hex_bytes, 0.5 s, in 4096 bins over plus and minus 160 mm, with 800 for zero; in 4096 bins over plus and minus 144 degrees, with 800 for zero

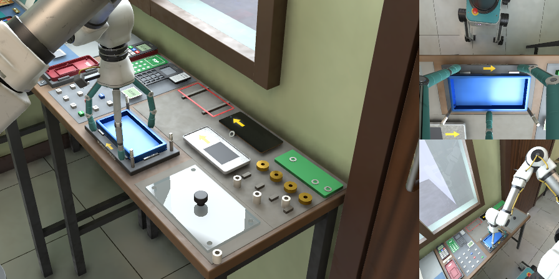R -195 752 1044, 0 100 0, -11 0 99, 139, tips 0 -76 199, 65 38 200, -66 38 199. Base. Camera 782, 0 59 81, 100 -1 0

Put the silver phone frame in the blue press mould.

6057D063B7FF80185B3EB8008528027D07E37F483B7DB7FF800800800
